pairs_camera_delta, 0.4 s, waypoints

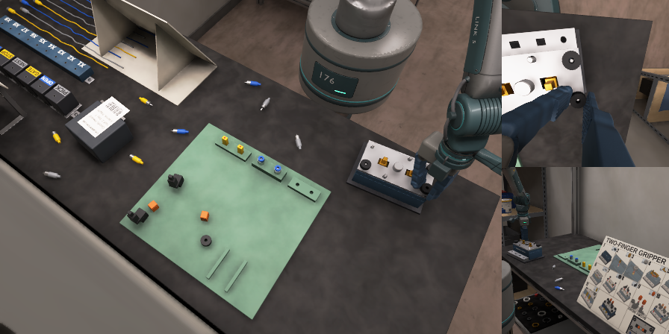R 410 56 792, 9 59 80, 62 60 -51, 23. Base. Camera 810, -1 -49 -87

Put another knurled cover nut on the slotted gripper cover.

position x=-8 y=+5 z=+0 rotation rx=+0.2 ry=+17.9 rz=+31.3 grip=+15 | base forward=+0 left=+0 turn_left=+0.0
